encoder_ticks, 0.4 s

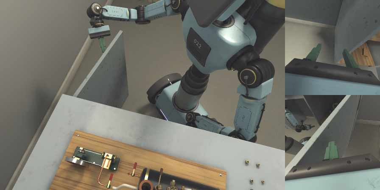R joints 15 43 10 95 -84 97 -62, 427 -342 827, 21 79 -58, 96 -26 -1, 0. L joints 13 37 -89 92 -30 -93 -47, 263 294 481, 63 55 -55, 64 -77 -2, 70. Torso joints 153. Camera 618 383 1666, -25 -40 -88, -87 50 2
2222,2543,2165,3125,1098,3151,1339,0,2194,2466,1037,3093,1709,990,1509,70,153

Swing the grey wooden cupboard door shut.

2213,2541,2170,3140,1096,3145,1342,0,2194,2466,1038,3093,1710,989,1508,70,153
